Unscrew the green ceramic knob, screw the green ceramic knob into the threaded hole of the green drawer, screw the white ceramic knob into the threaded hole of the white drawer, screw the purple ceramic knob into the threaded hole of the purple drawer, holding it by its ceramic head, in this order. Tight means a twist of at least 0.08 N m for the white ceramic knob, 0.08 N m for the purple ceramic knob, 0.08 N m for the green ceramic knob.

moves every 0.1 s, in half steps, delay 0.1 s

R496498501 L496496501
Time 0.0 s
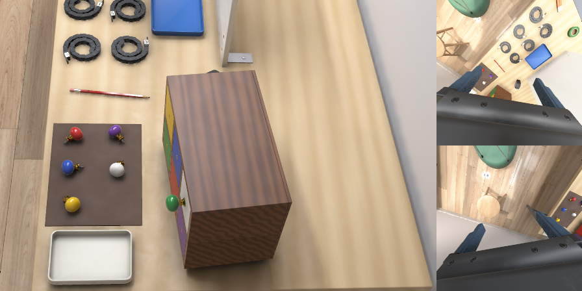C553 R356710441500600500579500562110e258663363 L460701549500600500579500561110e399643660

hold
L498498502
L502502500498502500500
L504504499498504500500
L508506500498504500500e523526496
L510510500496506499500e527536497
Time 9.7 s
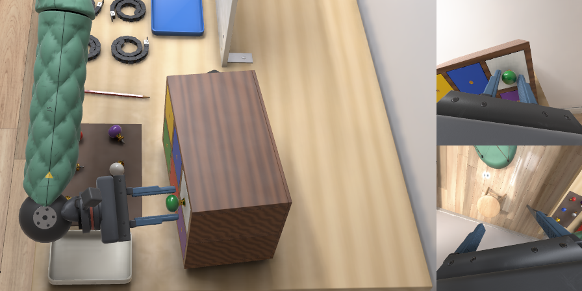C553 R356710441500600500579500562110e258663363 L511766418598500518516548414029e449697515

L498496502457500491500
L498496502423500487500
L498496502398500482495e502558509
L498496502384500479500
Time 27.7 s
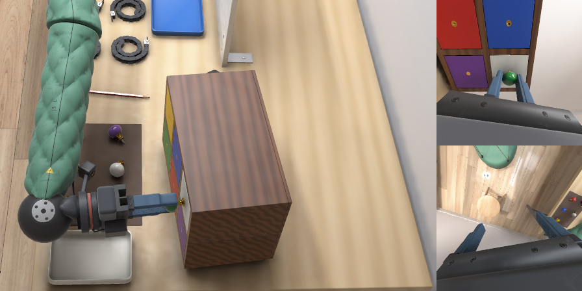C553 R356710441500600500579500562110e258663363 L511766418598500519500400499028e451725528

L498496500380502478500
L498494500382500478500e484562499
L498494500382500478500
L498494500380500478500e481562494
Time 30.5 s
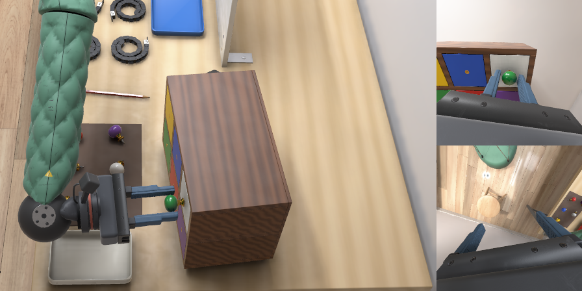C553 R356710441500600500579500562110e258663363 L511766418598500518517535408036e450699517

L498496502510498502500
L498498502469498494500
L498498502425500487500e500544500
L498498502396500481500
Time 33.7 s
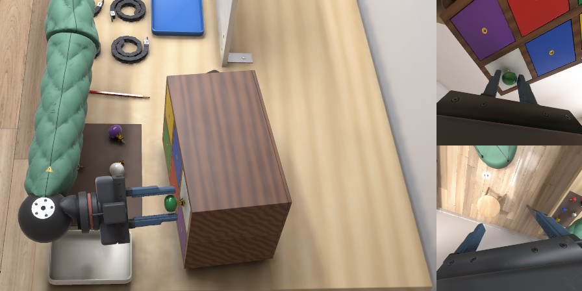C553 R356710441500600500579500562110e258663363 L511766417598499518488426566036e449737531

L496494501616498523500e502450468
L496496501618498522500
L498494500618500522500
L496496499614500523500e497454465
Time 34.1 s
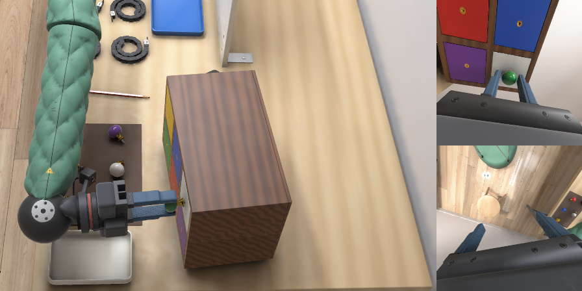C553 R356710441500600500579500562110e258663363 L511766418598500518504403475036e451722527

L496494499618500524500
L496494499618500522500
L498496502618500522500e491454455
L498496502616500521500
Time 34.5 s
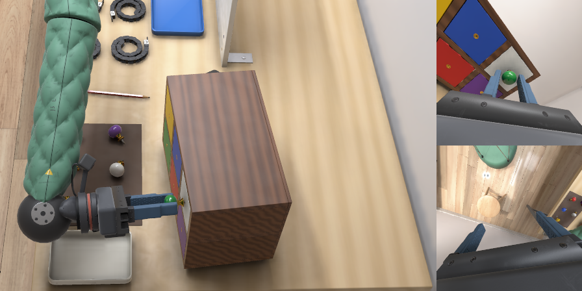C553 R356710441500600500579500562110e258663363 L511766418598500518516457411036e451710522

L496494499618500522500
L496496501612498520500e485462454
L496494501590498518500
L496494501557500511490
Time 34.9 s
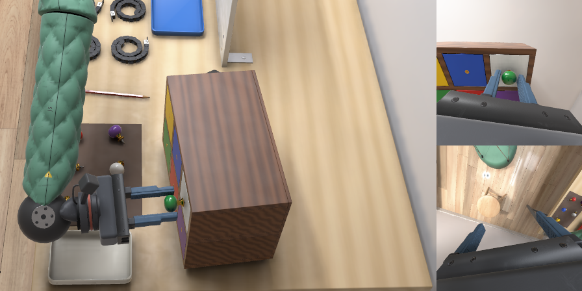C553 R356710441500600500579500562110e258663363 L511766417598499518517530406036e450701518

L498494502510500502500
L498498502467500493500
Re503512495 L498498502425500487500e500546500
L498498502398500482500
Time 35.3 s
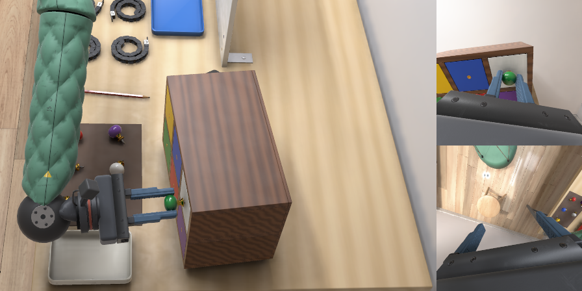C553 R356710441500600500579500562110e258663363 L511766418598500518518519403028e450701518

L498498500382500478500
L498498500382500478500e500570512
L498498500382500478500
L498498500382500478500e495566505
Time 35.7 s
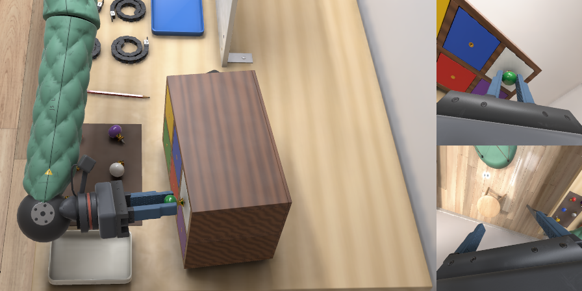C553 R356710441500600500579500562110e258663363 L511766418598500519514437423028e451713524

L498496500380500478500
L498496500380500478500
L498496498380500478500e489566504
L498496498384500477500
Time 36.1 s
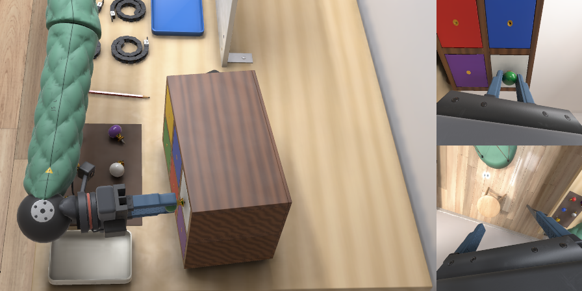C553 R356710441500600500579500562110e258663363 L511766418598501519501400499028e451725528

L498494498382500476500e486560499
L498494500382502476500
L500494500380502478500e484560499
L500494500380500478500
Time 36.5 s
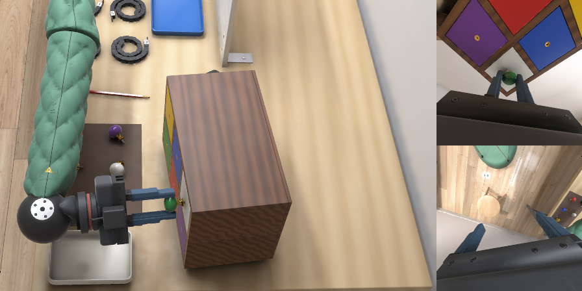C553 R356710441500600500579500562110e258663363 L511766417598500518486436576028e449737531

L498496500384500479500e479558494
L498496500384500477500
L498496500380500476500e475558491
L500496502398500480508
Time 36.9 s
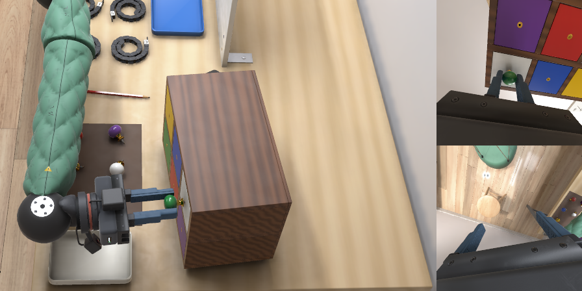C553 R356710441500600500579500562110e258663363 L511766417598500519482519596028e445748533

L500496502478502496500
L500498500567502513500e506476481
L498494500610500520500
L496494501616500521500e513448476
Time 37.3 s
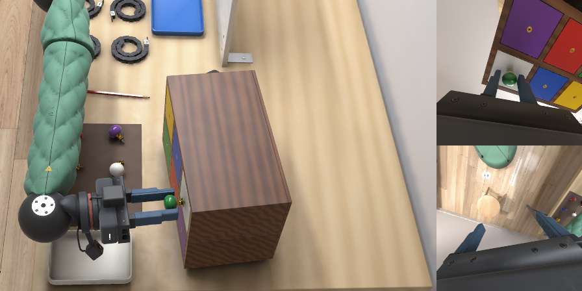C553 R356710441500600500579500562110e258663363 L511766417598500518482493598036e447745533

L496496501616500521500
L498494502618500522500e508452469
L496496501616500521500
L498494500616500521500e504452468
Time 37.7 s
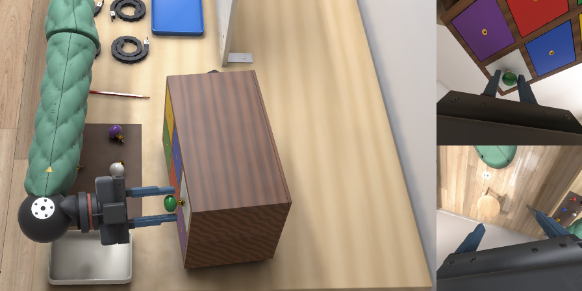C553 R356710441500600500579500562110e258663363 L511766418598500518489419558036e450734531

L498494500616498521500
L498492502618498522500e501450464
L496496501618498524500e499452465
L496494499616500523500
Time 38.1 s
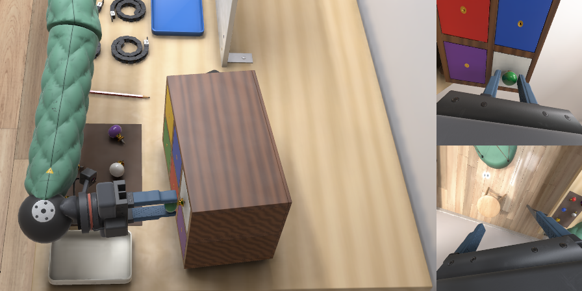C553 R356710441500600500579500562110e258663363 L511766418598500518504403475036e451721527

L496496499616500521500e494456460
L496496501616500521500
L496494501616500521500
L496496501616498523500e489458455
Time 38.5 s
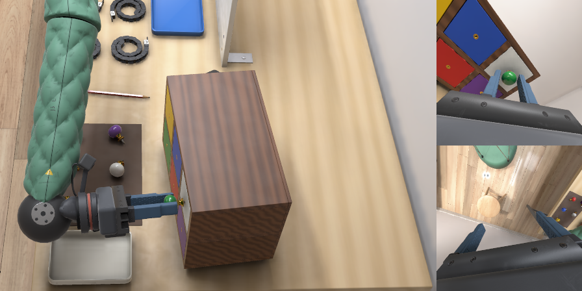C553 R356710441500600500579500562110e258663363 L511766418598499518516458411036e451710523

L496494499616498523500
L496494499612500520500
L498496502591500516500e486468458
L496496501559500512489
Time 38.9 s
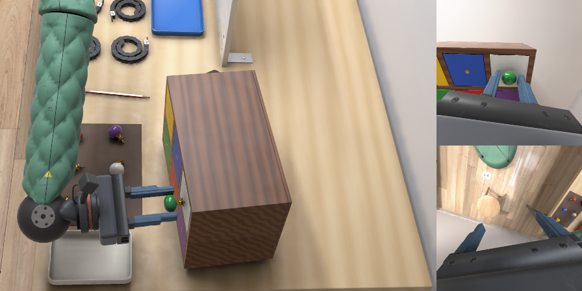C553 R356710441500600500579500562110e258663363 L511766417598499518517536408036e450699517

L498494502509500504500
L498498502466500495500
L498498502425500487500
L498498502396500481500e502562509
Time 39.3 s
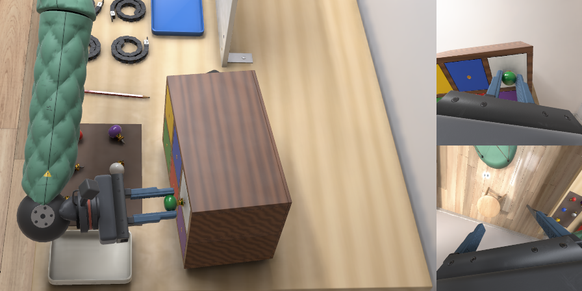C553 R356710441500600500579500562110e259663363 L511766417598500518517528405029e450699517

L498498502384500479500
L498498500382498478500
L498498500380498478500e496570509
L498498500378500478500
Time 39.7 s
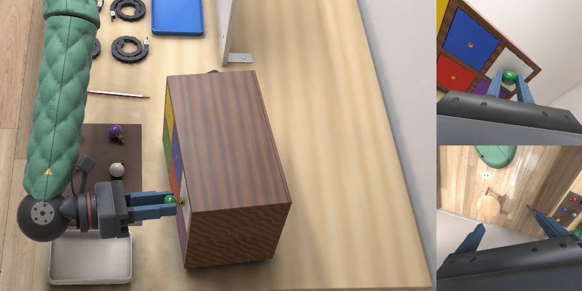C553 R356710441500600500579500562110e258663363 L511766418598500519515438423029e451713524

L498496500378500478500e493568505
L498496500380500478500
L498496500382500478500e489562502
L498496500378500478500
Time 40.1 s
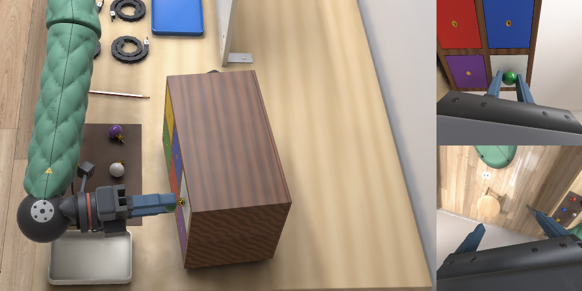C553 R356710441500600500579500562110e258663363 L510766418598500519500400499029e451725528

L498496498380500478500e486562499
L500496498382502478500
L500494498382502478500e484558499
L500494500380500478500
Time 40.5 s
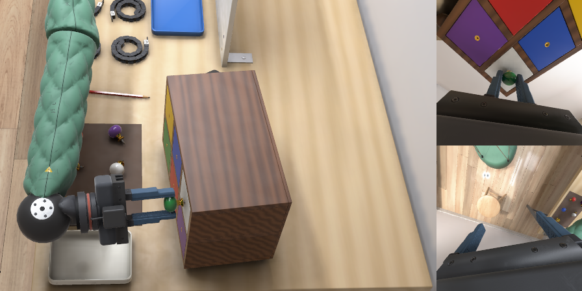C553 R356710441500600500579500562110e258663363 L511766418598500518486435575029e449737531

L500494500380500478500
L500494500382500476500e477560493
L500496500382500476500
L500496500388500478500e476552489
